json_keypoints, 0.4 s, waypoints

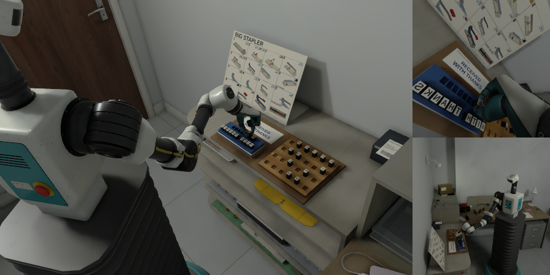R 549 -339 75, -24 -13 -96, 79 -61 -11, 5, tips 16 32 125, 16 60 125, 6 44 70, -10 41 62, -21 40 56. Base. Camera -411 -565 965, 68 30 -67, 26 -95 -15
{"arm": {"points": [577.3, -323.9, 190.9, 538.8, -332.0, 76.9, 558.2, -346.9, 74.1], "thumb": [15.5, 32.4, 124.7], "index": [15.5, 60.3, 125.3], "middle": [6.2, 43.7, 70.0], "ring": [-10.3, 40.6, 61.8], "little": [-21.5, 39.9, 55.7]}, "base": [0.0, 0.0, 0.000]}

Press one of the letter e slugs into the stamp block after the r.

{"arm": {"points": [580.6, -325.4, 185.4, 543.0, -334.4, 71.3, 559.1, -346.1, 68.7], "thumb": [16.0, 35.7, 124.1], "index": [15.6, 57.0, 124.3], "middle": [6.1, 43.8, 70.2], "ring": [-10.5, 40.7, 61.9], "little": [-21.1, 39.9, 55.7]}, "base": [-0.1, 0.0, 0.000]}
